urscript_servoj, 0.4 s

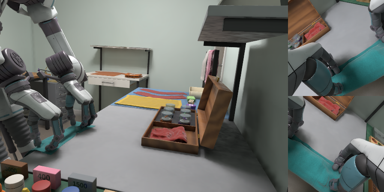R joints 74 74 -122 140 -2 -68 106, 326 -276 802, -7 1 -100, 99 -12 -7, 26, tips 21 34 153, 30 79 154, 6 81 154. L joints 31 24 -71 126 -3 -91 60, 364 -89 801, -7 1 -100, -97 24 7, 27, tips 21 -34 153, 30 -81 154, 6 -81 154. Torso joints 541. Camera 648 -844 1096, -3 98 -22, 100 5 6
servoj([1.2843, 1.2841, -2.1212, 2.4390, -0.0393, -1.1856, 1.8434]) # right
rq_move(199) # right
set_thumb([0.021, 0.034, 0.153]) # right
set_index([0.030, 0.079, 0.154]) # right
set_middle([0.006, 0.081, 0.154]) # right
servoj([0.5453, 0.4261, -1.2407, 2.2078, -0.0585, -1.5962, 1.0520]) # left
rq_move(197) # left
set_thumb([0.021, -0.034, 0.153]) # left
set_index([0.030, -0.081, 0.154]) # left
set_middle([0.006, -0.081, 0.154]) # left
set_torso([0.541])

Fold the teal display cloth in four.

servoj([1.3556, 1.2737, -2.1259, 2.3957, 0.0472, -1.1358, 1.8132]) # right
rq_move(189) # right
set_thumb([0.022, 0.033, 0.153]) # right
set_index([0.029, 0.086, 0.155]) # right
set_middle([0.006, 0.084, 0.155]) # right
servoj([0.5804, 0.4040, -1.2054, 2.1588, -0.0009, -1.5841, 1.0254]) # left
rq_move(191) # left
set_index([0.030, -0.084, 0.155]) # left
set_middle([0.006, -0.084, 0.155]) # left
set_torso([0.540])
